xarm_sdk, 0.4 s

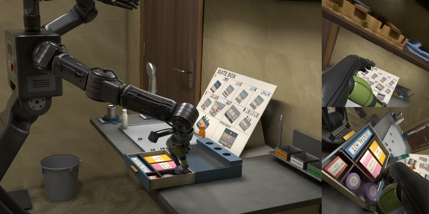R 335 -667 55, 29 -4 -96, 6 100 -2, 24, tips 16 19 125, 15 71 125, 7 44 66, -10 42 58, -21 41 53. L 369 -123 549, 29 -87 -39, -95 -31 -2, 96, tips 15 12 123, 21 -106 124, 4 -106 125, -13 -107 122, -28 -104 102. Camera -328 -1829 598, 44 86 -25, 89 -45 2
right.set_servo_cartesian([335.1, -666.5, 54.7, -178.5, 17.0, 176.8])
right.set_gripper_position(212)
right.move_thumb(15.5, 18.9, 124.7)
right.move_index(15.4, 71.4, 125.3)
right.move_middle(6.6, 44.2, 65.5)
right.move_ring(-9.8, 41.8, 58.1)
right.move_little(-21.4, 41.0, 52.7)
left.set_servo_cartesian([369.3, -122.9, 549.3, -176.5, -66.8, -75.2])
left.set_gripper_position(850)
left.move_thumb(15.0, 12.0, 123.1)
left.move_index(21.1, -105.6, 124.2)
left.move_middle(4.0, -106.2, 125.3)
left.move_ring(-12.6, -106.9, 121.5)
left.move_little(-28.2, -104.4, 102.2)

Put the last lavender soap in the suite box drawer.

right.set_servo_cartesian([335.2, -666.6, 54.9, -178.5, 17.0, 176.8])
right.set_gripper_position(201)
right.move_thumb(15.5, 19.2, 124.7)
right.move_index(15.5, 71.5, 125.1)
right.move_middle(6.6, 43.7, 66.6)
right.move_ring(-9.8, 41.7, 58.7)
right.move_little(-21.5, 40.2, 53.9)
left.set_servo_cartesian([369.4, -123.1, 549.3, -176.4, -66.9, -75.4])
